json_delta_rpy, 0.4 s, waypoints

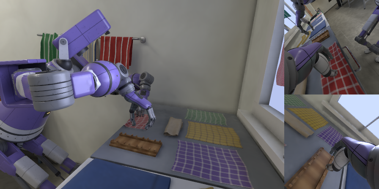R 519 -122 884, 0 0 -100, 100 -7 0, 40, tips 15 19 124, 21 74 125, 4 74 125, -12 74 122. L 472 203 822, 0 0 -100, 7 100 0, 42, tips 15 -18 124, 21 -75 125, 4 -76 125, -12 -76 121. Base. Camera 593 -818 1157, -11 97 -21, 99 12 6

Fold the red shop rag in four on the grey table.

{"right": {"grip": 0.42, "thumb": {"thumb_x": 0.1, "thumb_y": -0.2, "thumb_z": 0.0}, "index": {"index_x": 0.1, "index_y": 0.5, "index_z": 0.1}, "middle": {"middle_x": 0.0, "middle_y": 0.1, "middle_z": 0.0}, "ring": {"ring_x": 0.0, "ring_y": 0.1, "ring_z": 0.0}}, "left": {"position": {"x": 0.0, "y": -4.3, "z": -26.2}, "rotation": {"roll": 0.0, "pitch": 0.0, "yaw": -3.7}, "grip": 0.45, "thumb": {"thumb_x": 0.1, "thumb_y": -0.3, "thumb_z": 0.0}, "index": {"index_x": 0.0, "index_y": 0.2, "index_z": 0.0}, "middle": {"middle_x": 0.2, "middle_y": 0.0, "middle_z": 0.0}, "ring": {"ring_x": 0.0, "ring_y": -0.1, "ring_z": 0.0}}}
